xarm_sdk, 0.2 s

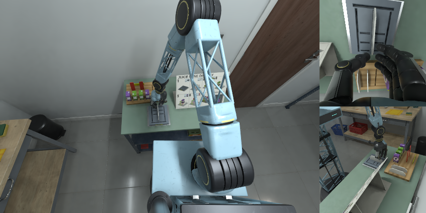R 578 223 100, 0 8 -100, -10 99 7, 13, tips 0 -19 176, 30 17 178, 0 17 178, -30 17 178. Base. Camera 6 204 1069, 49 0 -87, 1 -100 0
arm.set_servo_cartesian([577.8, 222.9, 99.7, 175.7, 0.4, -174.4])
arm.set_gripper_position(72)
arm.move_thumb(0.0, -19.1, 175.8)
arm.move_index(30.3, 17.3, 178.0)
arm.move_middle(0.0, 17.1, 177.5)
arm.move_ring(-30.3, 17.3, 178.1)
base.move(0.0, 0.0, 0.0)

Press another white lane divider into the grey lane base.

arm.set_servo_cartesian([639.4, 225.2, 105.3, 177.2, 0.3, -174.0])
arm.set_gripper_position(75)
arm.move_thumb(0.0, -19.0, 175.8)
arm.move_index(30.3, 17.3, 177.1)
arm.move_middle(0.0, 16.6, 177.5)
arm.move_ring(-30.3, 17.2, 178.1)
